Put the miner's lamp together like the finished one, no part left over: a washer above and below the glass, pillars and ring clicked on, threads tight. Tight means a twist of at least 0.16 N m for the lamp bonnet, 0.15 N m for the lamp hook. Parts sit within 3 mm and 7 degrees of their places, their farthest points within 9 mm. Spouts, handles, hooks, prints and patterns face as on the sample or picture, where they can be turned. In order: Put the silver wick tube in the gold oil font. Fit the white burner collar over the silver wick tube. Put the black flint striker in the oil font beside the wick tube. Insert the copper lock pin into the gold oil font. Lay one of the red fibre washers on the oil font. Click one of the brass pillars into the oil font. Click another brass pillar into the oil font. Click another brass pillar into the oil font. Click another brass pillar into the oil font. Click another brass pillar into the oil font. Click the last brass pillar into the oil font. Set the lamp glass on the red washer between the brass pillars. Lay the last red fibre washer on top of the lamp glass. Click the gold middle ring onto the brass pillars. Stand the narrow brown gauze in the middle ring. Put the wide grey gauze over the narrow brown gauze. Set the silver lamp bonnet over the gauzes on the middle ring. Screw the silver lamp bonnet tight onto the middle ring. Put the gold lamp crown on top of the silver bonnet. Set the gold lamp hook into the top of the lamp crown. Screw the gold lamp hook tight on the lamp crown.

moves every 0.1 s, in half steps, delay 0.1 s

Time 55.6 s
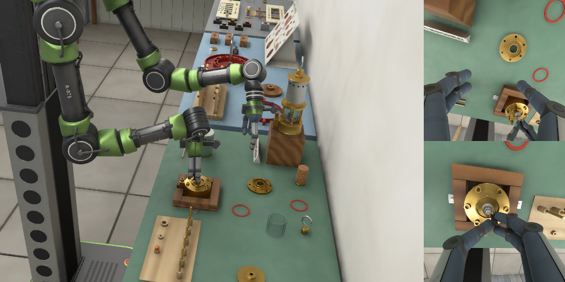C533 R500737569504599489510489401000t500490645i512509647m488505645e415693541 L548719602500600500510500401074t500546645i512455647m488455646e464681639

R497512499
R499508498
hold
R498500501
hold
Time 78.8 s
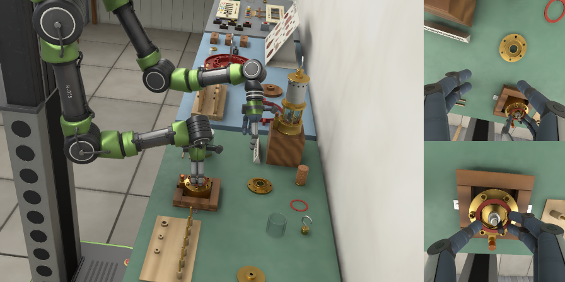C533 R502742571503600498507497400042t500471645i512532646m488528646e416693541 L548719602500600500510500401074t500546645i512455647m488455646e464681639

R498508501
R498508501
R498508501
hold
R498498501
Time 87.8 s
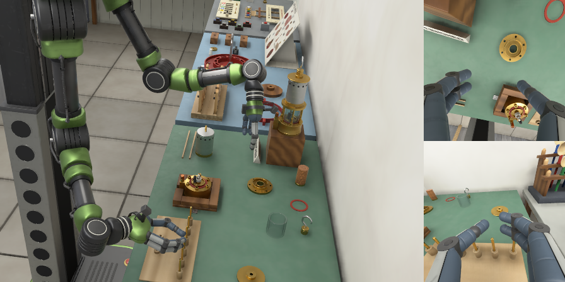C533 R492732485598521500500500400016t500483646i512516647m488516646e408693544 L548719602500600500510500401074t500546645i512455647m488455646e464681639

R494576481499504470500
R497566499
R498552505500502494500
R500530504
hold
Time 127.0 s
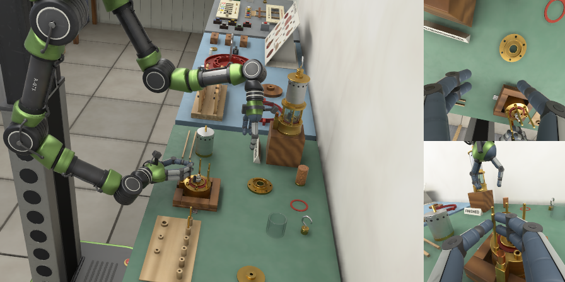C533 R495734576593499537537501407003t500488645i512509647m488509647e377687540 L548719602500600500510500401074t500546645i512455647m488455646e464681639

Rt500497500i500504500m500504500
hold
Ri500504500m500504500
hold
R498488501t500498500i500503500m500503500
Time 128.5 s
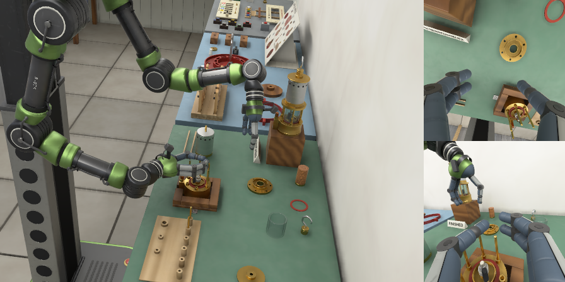C533 R510722559597499523523501403016t500483645i512516647m488516647e383689546 L548719602500600500510500401074t500546645i512455647m488455646e464681639

R501536383500522500500
R465534384498522501500
R439532389498520501500
R422534400498520501500
R418540406500520500500
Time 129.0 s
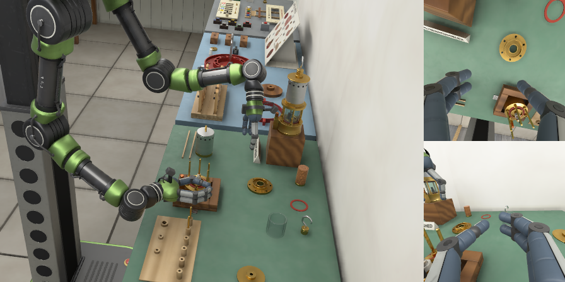C533 R507729534600500509509500400016t500483645i512516647m488516647e389690554 L548719602500600500510500401074t500546645i512455647m488455646e464681639

R431554427500518500500
R456570456500514500500
R480574482500510500500
R492564497
R497544499
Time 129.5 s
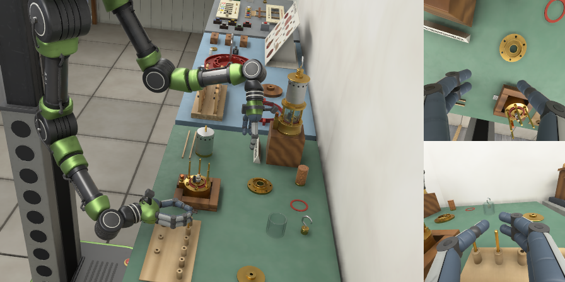C533 R496741522600499499499500400016t500483645i512516647m488516647e394690557 L548719602500600500510500401074t500546645i512455647m488455646e464681639

R498522501
R498508501
hold
hold
hold
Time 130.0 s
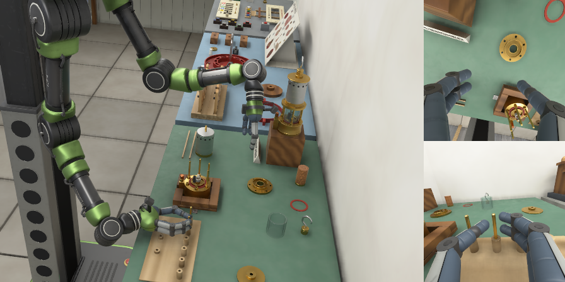C533 R496747522600500497497500400016t500483645i512516647m488516647e396691555 L548719602500600500510500401074t500546645i512455647m488455646e464681639

Rt500504501i500495500m500495500
hold
Rt500504500i500494500m500495500
Rt500506500i500494500m500495500
Rt500506500i500494500m500495500
Rt500501500i500494500m500494500
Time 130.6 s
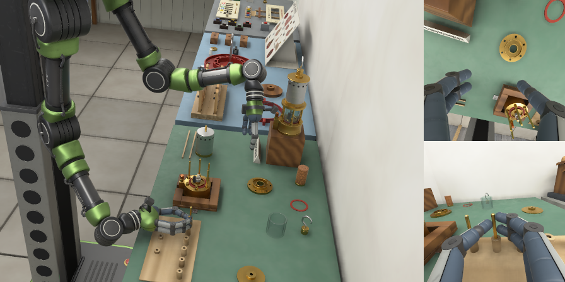C533 R496747522600500497497500400004t500489646i512509647m488510647e396691555 L548719602500600500510500401074t500546645i512455647m488455646e464681639

Rt500504498i500496498m500497498
Rt500509495i500494496m500494496
Rt500514493i500491495m500492495
Rt500514493m500491496
R498490501t500512494
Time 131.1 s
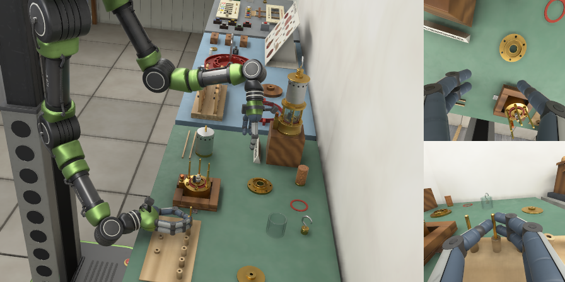C533 R496747522600500497497500400001t500490645i512508647m488509646e396691555 L548719602500600500510500401074t500546645i512455647m488455646e464681639

R498474501i500490495
R498452501t500512495
R498432501500498500500
R509420507500494500500
R529418518500488500500
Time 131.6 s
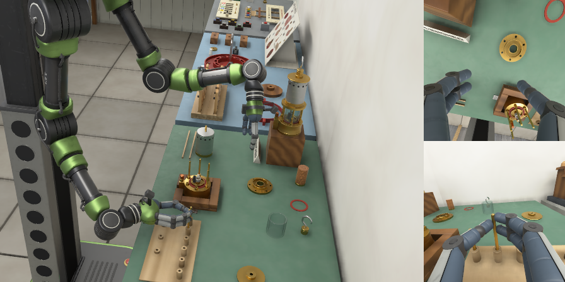C533 R497737522600500499499500400001t500490645i512508646m488509646e392690559 L548719602500600500510500401074t500546645i512455647m488455646e464681639

R558432535500484500500
R583452550499482498500
R592468566499480498500
R586476582499478498500
R552478595500476500500
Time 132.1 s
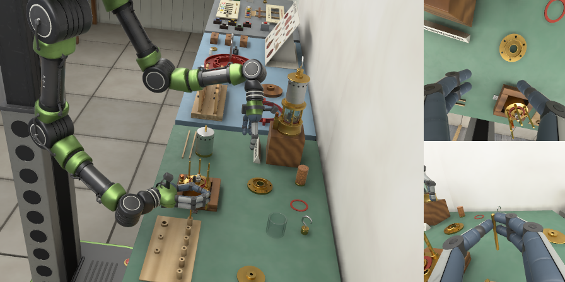C533 R513726534599500512512500401001t500490645i512508646m488509646e392691550 L548719602500600500510500401074t500546645i512455647m488455646e464681639

R506478604500474500500
R459480606500476500500
R429482601500478500500
R423494586502480499500
R434516566502482499500
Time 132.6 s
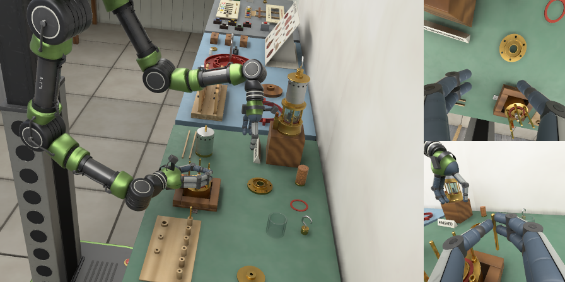C533 R509723554596500527527500404001t500490645i512508646m488509646e386690549 L548719602500600500510500401074t500546645i512455647m488455646e464681639

R455534542500484500500
R477542523
R492534508499494498500
hold
R498506501500498500500
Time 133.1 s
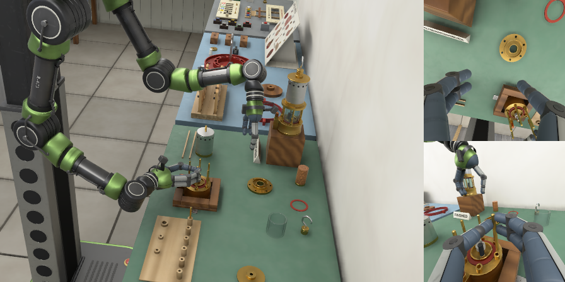C533 R501729561594500535535500406001t500490645i512508646m488509646e382689548 L548719602500600500510500401074t500546645i512455647m488455646e464681639

hold
hold
R497500499
hold
hold
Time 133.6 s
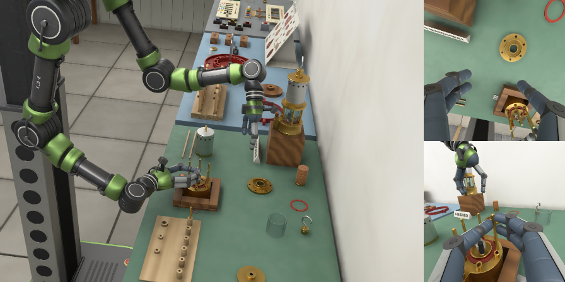C533 R501730561594500535535500406001t500490645i512508646m488509646e383689549 L548719602500600500510500401074t500546645i512455647m488455646e464681639

R498500501
R498504501503496501500
R499508503505496502500
R500510500505496502500
R500510500
R498510501
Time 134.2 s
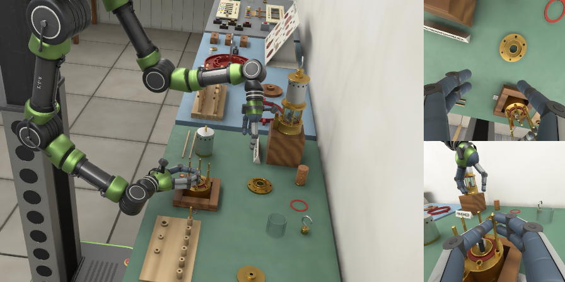C533 R501731561593500537537503407001t500490645i512508646m488509646e385690548 L548719602500600500510500401074t500546645i512455647m488455646e464681639

R498510501500498500500
R498510501
R498508501
R498508501
hold
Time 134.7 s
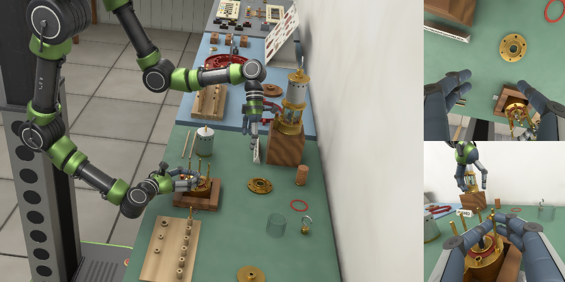C533 R501733561592500538538503408001t500490645i512508646m488509646e386690548 L548719602500600500510500401074t500546645i512455647m488455646e464681639

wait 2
R498502501t500514494i500488495m500488495
R498504501t500519490i500485493m500484492
R498508501i500484493
R498510501
R498512501
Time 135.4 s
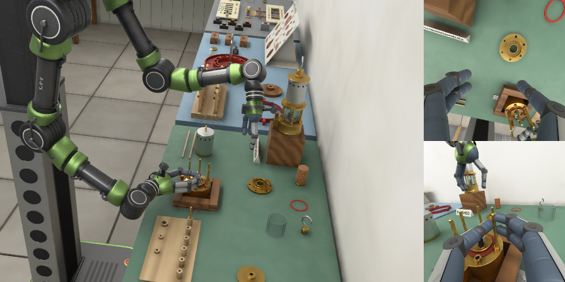C533 R502734561592500538538503408000t500491645i512508646m488508646e387690547 L548719602500600500510500401074t500546645i512455647m488455646e464681639

R496514500
R496514500i500483492
hold
R497504499
R496496500
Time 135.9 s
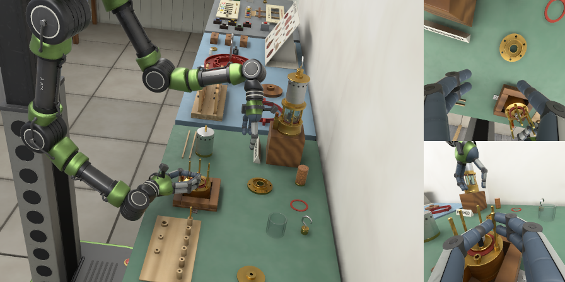C533 R502735561592499538538502408000t500491645i512508646m488508646e388690547 L548719602500600500510500401074t500546645i512455647m488455646e464681639

R496494500
hold
hold
hold
R497494499t500514493i500488494m500488495
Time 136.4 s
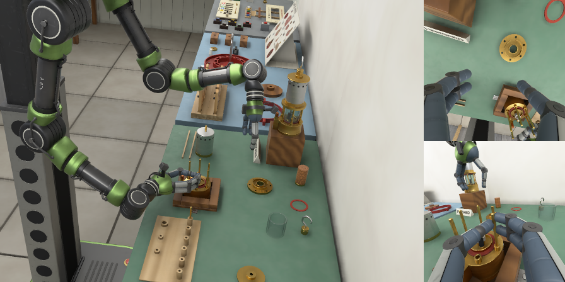C533 R501734561592500538538503408000t500491645i512508646m488508646e386690548 L548719602500600500510500401074t500546645i512455647m488455646e464681639

R498492501t500505498i500496498m500496498
Rt500499500i500501500m500501500
Rt500498500i500502500m500502500
Rt500497500i500503500m500503500
Rt500496500i500503500m500503500
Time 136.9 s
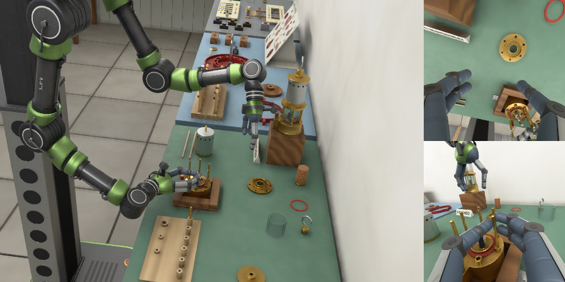C533 R502733561592500538538503408005t500489645i512510647m488511646e386690548 L548719602500600500510500401074t500546645i512455647m488455646e464681639

Rt500497500
R498496501t500497500i500505500m500503500
R497484499i500504500m500503500
R497466499t500498500
R498444501500504500500
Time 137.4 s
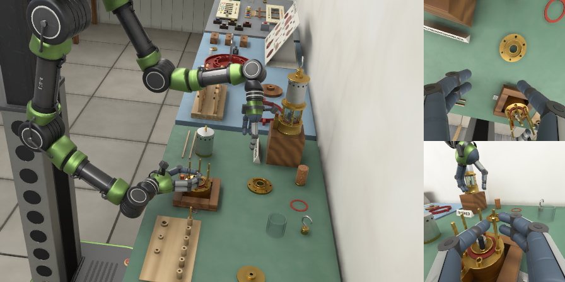C533 R501731561592500538538503408014t500484645i512516647m488515646e385690548 L548719602500600500510500401074t500546645i512455647m488455646e464681639

R499430498500510500500
R503438475499522498500
R511460448499532498500
R529494423499540498500
R545520414499546498500
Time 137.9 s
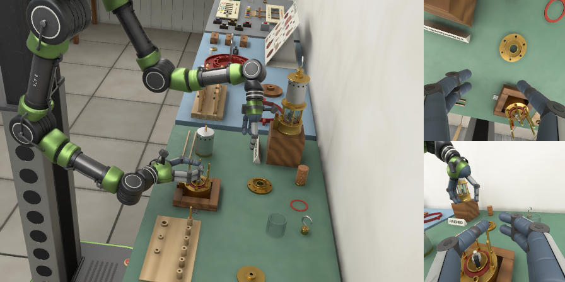C533 R503721556597500525525502403016t500483645i512516647m488516647e379687550 L548719602500600500510500401074t500546645i512455647m488455646e464681639

R559534422499550498500
R553538435497554499500
R506540446498550501500
R450544452498542501500
R412552460499534503500
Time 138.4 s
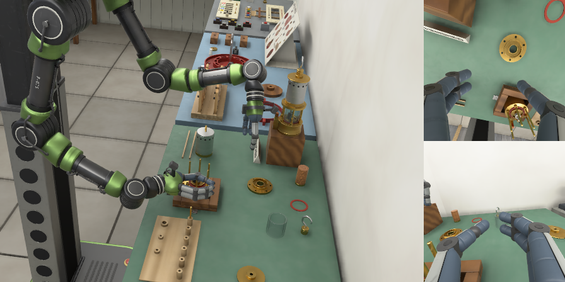C533 R511728539599499489489501401016t500483645i512516647m488516647e381688548 L548719602500600500510500401074t500546645i512455647m488455646e464681639

R409558468498530501500
R438568480498522501500
R469574489498514501500
R492566497
R499550498500504500500
